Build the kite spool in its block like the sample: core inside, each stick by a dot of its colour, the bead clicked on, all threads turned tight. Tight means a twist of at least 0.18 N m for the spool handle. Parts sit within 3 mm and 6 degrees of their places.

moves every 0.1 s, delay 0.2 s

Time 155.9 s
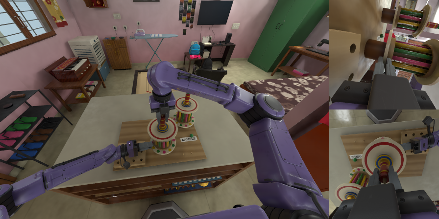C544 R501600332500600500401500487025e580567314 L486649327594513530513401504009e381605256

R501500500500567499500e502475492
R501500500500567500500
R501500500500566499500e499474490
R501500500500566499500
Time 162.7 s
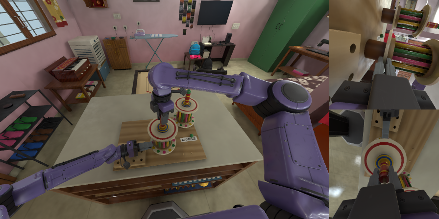C544 R501601332500600500455500589025e582552310 L486648327594513530513401504009e382605256

R500500499500567499500e494475488
R500500499500567499500
R501500499500567500500e493476486
R501500499500566500500
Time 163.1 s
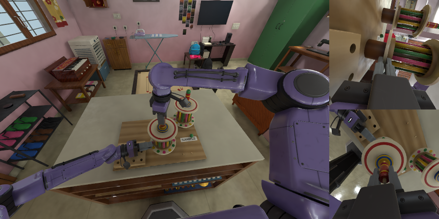C544 R501601332500600500534500594025e581543305 L486649327594513530513401504009e382605256

R501500499500566500500e490476484
R500500500500566500500
R500500500500566500500e486477482
R500500500500566500500
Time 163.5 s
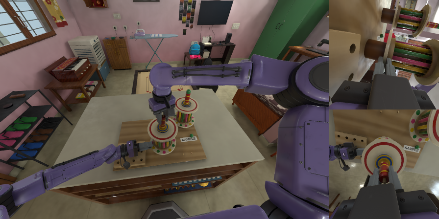C544 R501601332500600501592500540025e578534300 L486649327594513530513401504009e381605256

R500500499500566500500e483478480
R500500499500567500500
R500500499500567500500e480479478
R500500499500567500500
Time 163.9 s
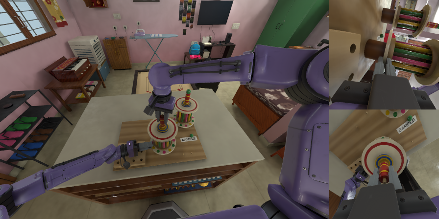C544 R501601332500600500592500461025e573526293 L486649327594513530513401504009e381605256

R500500499500566500500e476483477
R500500500500562500500
R500500500500543499500
R500499500500522499500
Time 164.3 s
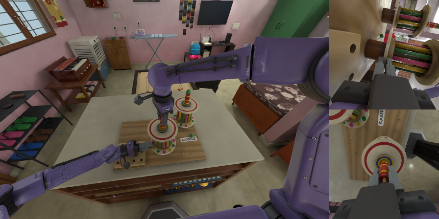C544 R501601332499600500535500406025e565518285 L486649327594513530513401504009e382605256

hold
hold
hold
hold
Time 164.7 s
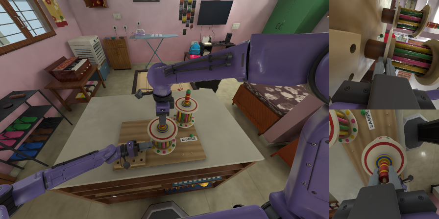C544 R501601332500600500507500400025e561516280 L486649327594513530513401504009e381605256

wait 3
R501499499500477500510e511505509
R500499499500455500500
R501499499500438500500e525516524
R501500500500434499500
R501500500500434499500e523521525
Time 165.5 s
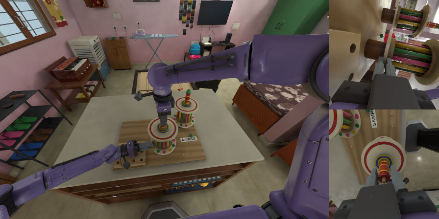C544 R501601332499600500529500404035e564517283 L486649327594513530513401504009e382605256

R500500500500434500500
R500500500500434500500e520523523
R500500500500434500500
R500500500500434500500e516525521
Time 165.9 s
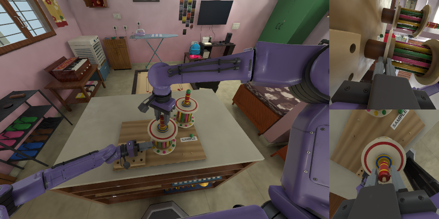C544 R501601331500600500589500454035e572524291 L486648327594513530513401504009e381605256

R500500500500434500500
R500500500500434500500e512527519
R500500500500434500500
R501500500500434500500e509527517
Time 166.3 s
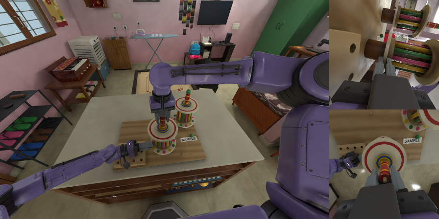C544 R501601332500600500594500533035e577532299 L486649327594513530513401504009e381605256

R501500500500434499500
R501500500500434499500e506526515
R500501499500434500500
R500501500500434500500e504528513
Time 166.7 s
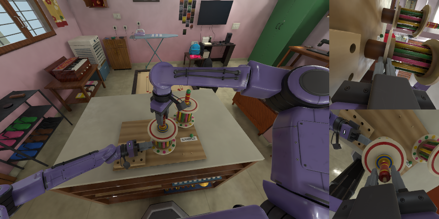C544 R501600332500600500541500591035e581541304 L486648327594513530513401504009e381605256

R500501500500434500500
R500500500500434500500e500526511
R500500500500433500500
R500500500500433500500e499527510
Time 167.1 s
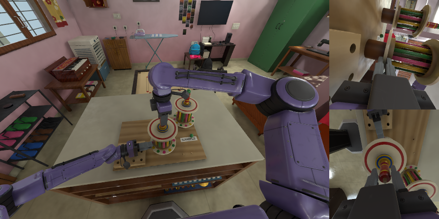C544 R501601332500600500463500593035e582550309 L486648327594513530512401504009e381605256

R500500500500434500500
R500500500500434499500e496528509
R500500500500434500500
R500500499500434500500e495529507
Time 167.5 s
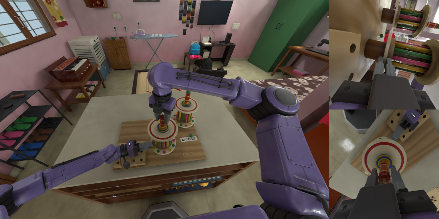C544 R501601332500600500407500537035e582559312 L486648327594513530513401504009e381605256

R500500500500438500500
R500500499500456500500
R500500500
R500500500500494500500
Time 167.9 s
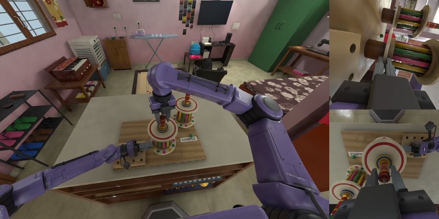C544 R501600331500600500409500459035e580569315 L486648327594513530512401504009e381605256

hold
R501500500
R501500500500504500465
R501500500500523500500e501493499
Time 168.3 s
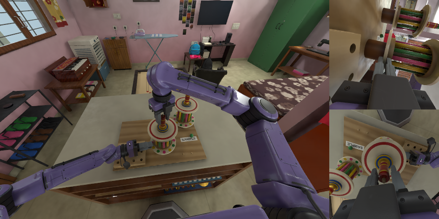C544 R501600332500600500419500442035e579571315 L486648327594513530513401504009e381605256

R500500500500544500500
R500500499500561500500
R500500499500566500500e506473493
R500500500500567500500
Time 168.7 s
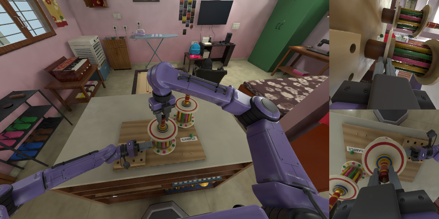C544 R501601332500600500408500461025e580569315 L486649327594513530513401504009e381605256

R500500500500566500500e502476493
R501500500500566500500
R501500500500566500500e501475491
R501500500500567500500
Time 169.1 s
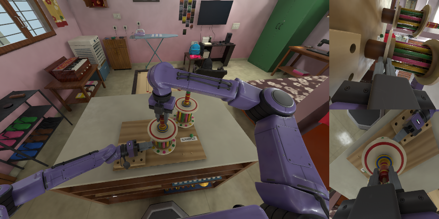C544 R501601332500600500408500540025e582559312 L486649327594513530513401504009e381605256

R500500500500567499500e497475490
R500500500500566499500
R500500500500566499500e496475488
R501500499500566500500
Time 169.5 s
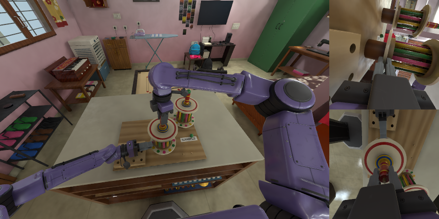C544 R501601332500600500466500594025e582550309 L486649327594513530513401504009e382605256

R501500499500567500500e494475486
R501500499500566500500
R500500500500566500500e490476485
R500500499500566500500
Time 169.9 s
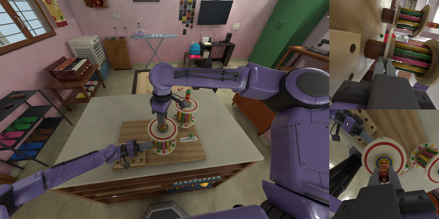C544 R501601332500600500545500590025e581541304 L486649327594513530513401504009e382605256

R500500500500567500500e488476483
R500500499500567500500
R500500500500566500500e485477482
R500500499500566500500
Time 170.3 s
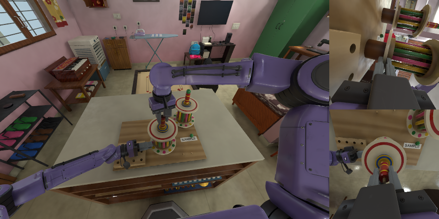C544 R501601332500600501596500529025e577532298 L486648327594513530513401504009e381605256

R500500499500566500500e481479479
R500500499500566500500
R500500499500566500500e478482477
R500500500500566500500
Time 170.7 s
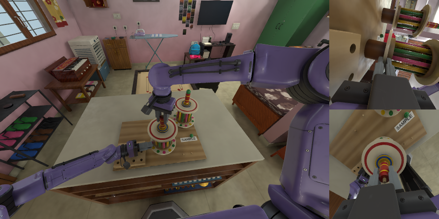C544 R501601332500600500587500451025e571524291 L486649327594513530513401504009e381606256

R500500500500563500500
R500500500500544500500e482490484
R500500499500522499500
hold
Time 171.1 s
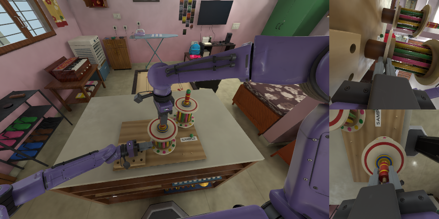C544 R501601332500600500525500403025e563517283 L486649327594513530513401504009e381605256

hold
hold
hold
R500500500500478499510
R500500500500455499509e518510517
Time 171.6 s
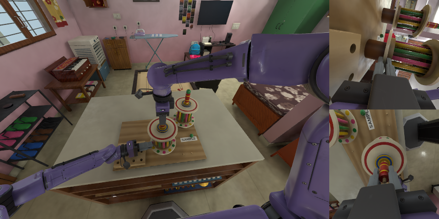C544 R501601332500600500506500400025e561516281 L486649327594513530513401504009e381605256

R501500500500437500500
R502500500500434500500e526519526
R501500500500433500500
R500500500500434500500e521522524
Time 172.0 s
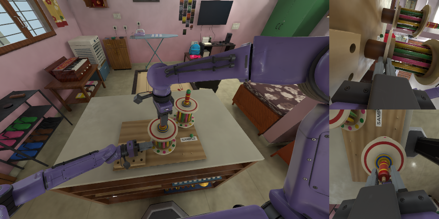C544 R501601332500600500546500411034e566519285 L486649327594513530513401504009e382605256

R500500500500434500500
R500500500500434500500e517524522
R500500500500433499500
R500500500500433499500e513526520
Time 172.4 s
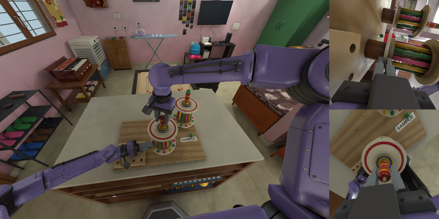C544 R501601332500600500596500473034e573526294 L486649327594513530513401504009e382605256

R500500500500434500500
R500501500500434500500e511527518
R501501500500434500500
R501500500500434499500e507527516
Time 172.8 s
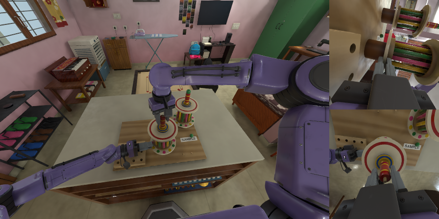C544 R501601332500600500586500551034e578535300 L486649327594513530512401504009e381605256

R501500500500434500500
R500500500500434500500e504527514
R500500500500433500500
R500500500500433499500e501527512
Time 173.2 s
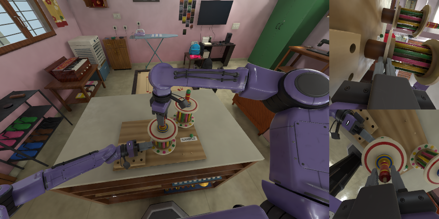C544 R501601332500600500522500597034e581544306 L486649327594513530513401504009e381605256

R500500500500433499500
R500501500500434500500e500528511
R500500500500434500500
R500500499500434500500e498527509
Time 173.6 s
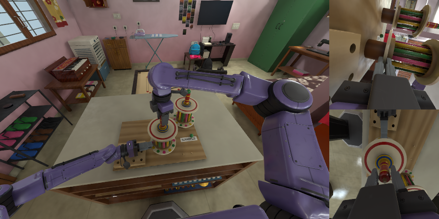C544 R501601332500600500444500583034e582553310 L486648327594513530512401504009e381605256

R500500499500434500500
R500501499500434500500e495529508
R500501500500433500500
R500500500500437500500e493526506
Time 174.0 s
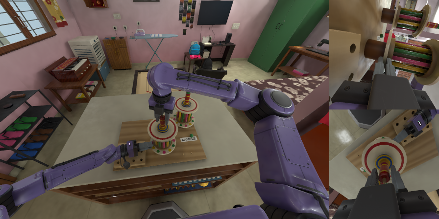C544 R501601331500600500401500517034e581562313 L486649327594513530513401504009e381605256

R500500500500456500500
R500500500500478500500
hold
hold
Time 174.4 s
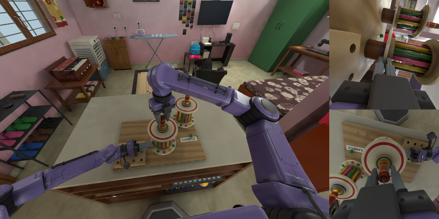C544 R501601331500600500416500446034e580571315 L486649327594513530512401504009e381605256

hold
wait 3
R501501501
hold
hold
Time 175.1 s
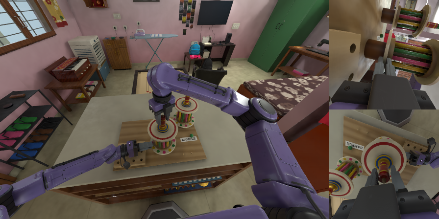C544 R501601332500600500419500441034e580572315 L486649327594513530512401504009e382606256

R500500500
hold
R500500499500504500466
R500500500500522500500
R500500500500543500500e503483497
R500500500500559500500
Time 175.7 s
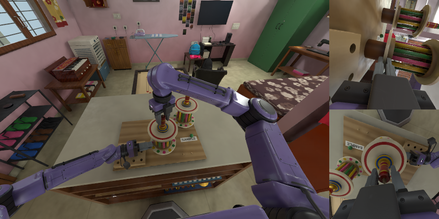C544 R501601332500600500418500442032e580572315 L486649327594513530513401504009e382606256

R500500500500564500500e504475494
R500500500500565500500
R500499500500566500500e502475493
R500499500500566500500
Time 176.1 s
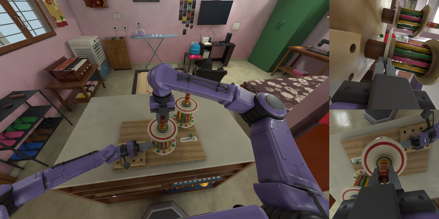C544 R501601332500600500400500498025e581564314 L486649327594513530513401504009e381605256

R500499500500565500500e501474491
R500499500500565500500e500474490
R500499500500565500500
R500499500500566500500e498475489
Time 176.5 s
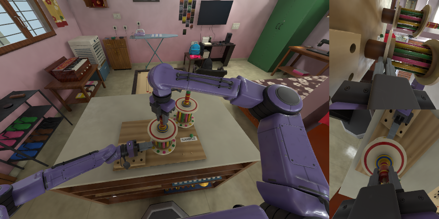C544 R501602332500600500429500571025e582555311 L486649327594513530513401504009e381605256

R500499500500565500500
R500499500500565500500e496476488
R500499500500565500500
R500499500500565500500e493476486
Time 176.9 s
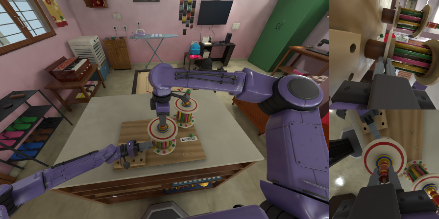C544 R501601332500600500501500600025e581546307 L486649327594513530513401504009e381605256

R500499500500565500500
R500499500500565500500e491476485
R500499500500566500500
R500499500500566500500e488476483
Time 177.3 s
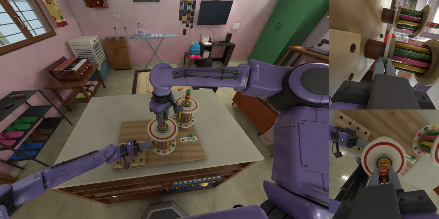C544 R501601332500600500572500569025e579537302 L486648327594513530513401504009e381605256

R500499500500566500500
R500499500500565500500e485478480
R500499500500565500500
R500499500500565500500e481480478
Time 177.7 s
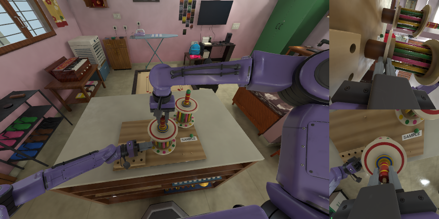C544 R501602332500600500600500496025e575529296 L486649327594513530513401504009e381605256

R500499500501565500500
R500499500501559499500e480483480
R500499500501552499500
R500499500500544500500
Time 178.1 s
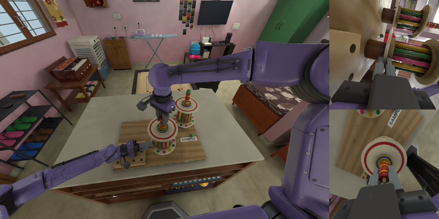C544 R501601332500600500568500427025e568521288 L486648327594513530513401504009e381605256

R501499500500538500500
R501499500500526500500
hold
hold
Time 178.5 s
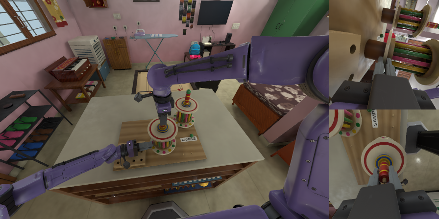C544 R501602332500600500518500402026e562517282 L486649327595513530513401504009e382605256

hold
hold
hold
hold
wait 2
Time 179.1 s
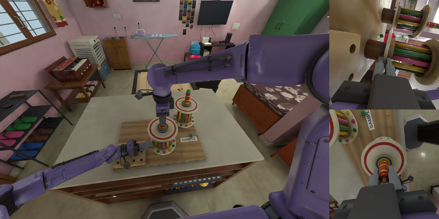C544 R501602332500600500507500400025e561516281 L486649327594513530513401504009e382605256

R500499499500486500510e509504506
R500499499500472500500
R500499499500460500500
R501500500500460500500
R501500500500472500500
R501500500500486500500
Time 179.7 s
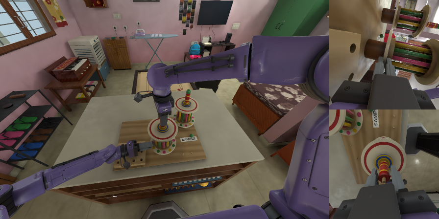C544 R501601332500600500533500406035e564518284 L486649327594513530513401504009e381605256

hold
hold
hold
hold
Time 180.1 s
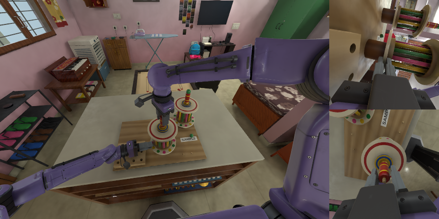C544 R501601332500600500556500417035e566519286 L486649327594513530513401504009e381605256

Re502502503
R500501500
hold
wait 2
R500500500500514500465
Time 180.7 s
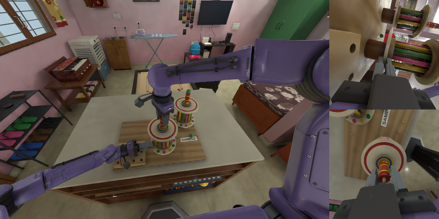C544 R501601332500600500555500417035e567520287 L486649327594513530513401504009e381605256

R500500500500529500500
R500500500500540500500e484490485
R500500500500541500500
R500500500500530500500
